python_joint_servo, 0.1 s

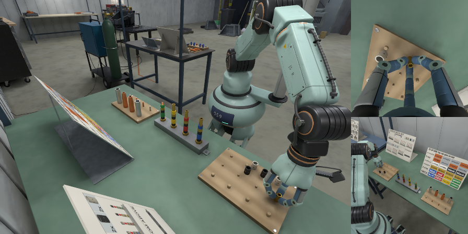R joints -43 42 78 -8 54 49, 419 411 40, 1 0 -100, 100 -3 1, 9, tips 0 -11 147, 12 7 147, -10 6 147. Torso joints 251. Base. Camera 833 404 496, -59 -58 -56, -71 70 2
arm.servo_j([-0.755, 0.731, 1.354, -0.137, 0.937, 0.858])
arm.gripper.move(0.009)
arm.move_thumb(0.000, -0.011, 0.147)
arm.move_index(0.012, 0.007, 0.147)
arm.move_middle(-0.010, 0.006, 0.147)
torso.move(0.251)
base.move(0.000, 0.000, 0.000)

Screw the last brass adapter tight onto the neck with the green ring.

arm.servo_j([-0.758, 0.704, 1.350, -0.134, 0.968, 0.851])
arm.gripper.move(0.000)
arm.move_thumb(0.000, 0.001, 0.141)
arm.move_index(-0.002, -0.001, 0.138)
arm.move_middle(0.003, -0.002, 0.139)
